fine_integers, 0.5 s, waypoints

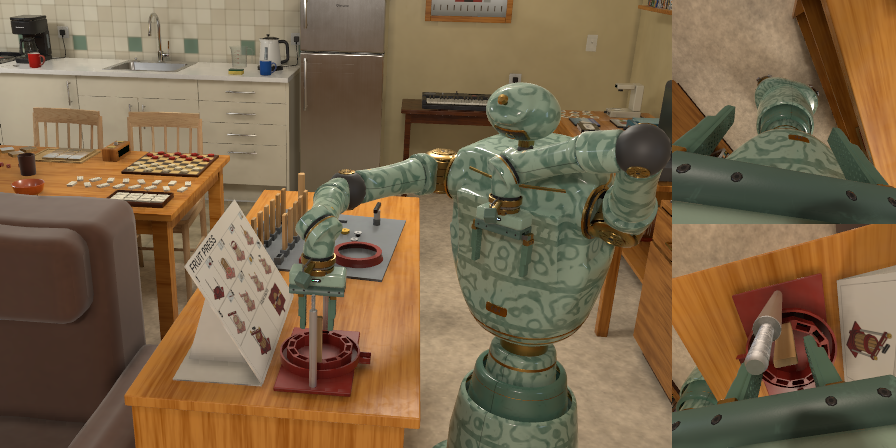R 646 -121 132, 1 0 -100, 64 -77 1, 46. L 288 73 226, 0 0 -100, 0 -100 0, 110. Base. Camera 1534 828 832, -66 -67 -35, -72 70 2
64626,-12096,13188,29490,10601,169,4634,28781,7260,22644,-31400,-26,45,11000,0,0,0

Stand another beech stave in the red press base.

63006,-14539,19558,29705,9968,184,4634,28758,7244,22644,-31398,-26,42,11000,-1,-3,1
